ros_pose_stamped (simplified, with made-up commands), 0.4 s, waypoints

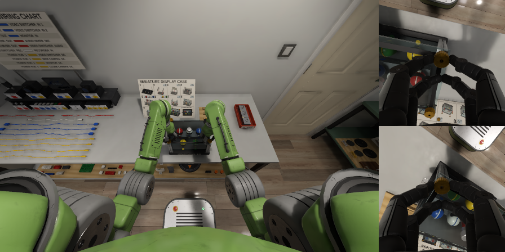R 472 -111 169, 0 0 -100, -55 83 0, 20, tips 18 -18 146, 18 19 147, -18 6 142, -18 -6 142. L 474 124 169, 0 0 -100, -18 98 0, 20, tips 18 17 146, 18 -19 146, -18 -6 142, -18 6 142. Base. Head 0 55. Camera 105 0 825, 57 0 -82, 0 -100 0
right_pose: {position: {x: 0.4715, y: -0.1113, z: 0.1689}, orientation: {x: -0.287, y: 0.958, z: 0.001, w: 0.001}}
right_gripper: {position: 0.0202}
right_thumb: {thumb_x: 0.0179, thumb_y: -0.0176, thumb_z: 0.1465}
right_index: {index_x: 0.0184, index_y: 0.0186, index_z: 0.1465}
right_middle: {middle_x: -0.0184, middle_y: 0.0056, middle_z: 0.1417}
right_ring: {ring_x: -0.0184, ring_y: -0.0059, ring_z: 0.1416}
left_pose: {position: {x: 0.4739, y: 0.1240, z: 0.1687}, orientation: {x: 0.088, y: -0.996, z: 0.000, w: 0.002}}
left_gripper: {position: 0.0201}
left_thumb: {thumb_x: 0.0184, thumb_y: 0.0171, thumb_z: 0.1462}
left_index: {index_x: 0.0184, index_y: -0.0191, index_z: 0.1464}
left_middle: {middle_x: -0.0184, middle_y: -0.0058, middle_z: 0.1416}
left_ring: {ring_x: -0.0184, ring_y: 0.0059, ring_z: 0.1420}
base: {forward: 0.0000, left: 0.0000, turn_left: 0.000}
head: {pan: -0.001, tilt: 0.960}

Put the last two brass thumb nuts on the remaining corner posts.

right_pose: {position: {x: 0.4717, y: -0.1268, z: 0.1683}, orientation: {x: 0.190, y: 0.982, z: 0.000, w: 0.000}}
right_gripper: {position: 0.0052}
right_thumb: {thumb_x: 0.0181, thumb_y: -0.0014, thumb_z: 0.1400}
right_index: {index_x: 0.0184, index_y: -0.0039, index_z: 0.1367}
right_middle: {middle_x: -0.0184, middle_y: -0.0026, middle_z: 0.1377}
right_ring: {ring_x: -0.0184, ring_y: 0.0025, ring_z: 0.1376}
left_pose: {position: {x: 0.4691, y: 0.1086, z: 0.1680}, orientation: {x: -0.387, y: -0.922, z: -0.001, w: -0.002}}
left_gripper: {position: 0.0053}
left_thumb: {thumb_x: 0.0183, thumb_y: 0.0013, thumb_z: 0.1398}
left_index: {index_x: 0.0184, index_y: 0.0047, index_z: 0.1369}
left_middle: {middle_x: -0.0184, middle_y: 0.0021, middle_z: 0.1374}
left_ring: {ring_x: -0.0184, ring_y: -0.0021, ring_z: 0.1384}
head: {pan: -0.003, tilt: 0.960}
